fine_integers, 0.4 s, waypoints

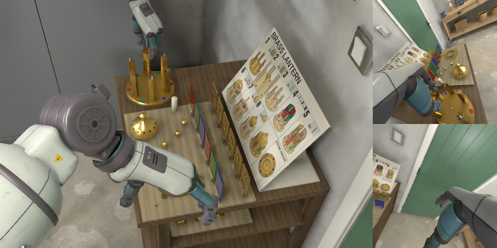R 491 -488 429, 0 -1 -100, 90 -44 0, 119, tips 21 -14 152, 30 130 154, 6 130 155. L 645 227 177, 0 0 -100, -40 92 0, 12, tips 23 -35 153, 26 -79 155, 8 -56 78. Base. Camera 382 -878 1109, 22 62 -75, 95 -32 2
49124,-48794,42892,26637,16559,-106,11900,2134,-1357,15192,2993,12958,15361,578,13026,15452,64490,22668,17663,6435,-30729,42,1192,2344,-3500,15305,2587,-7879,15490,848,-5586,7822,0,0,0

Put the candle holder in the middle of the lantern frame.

49153,-48786,42834,26640,16562,-110,11900,2125,-1353,15192,2996,12954,15362,572,13023,15453,64644,22722,11837,6460,-30849,26,0,2718,-6107,14496,2824,-5313,14565,848,-5588,7813,0,-16,3
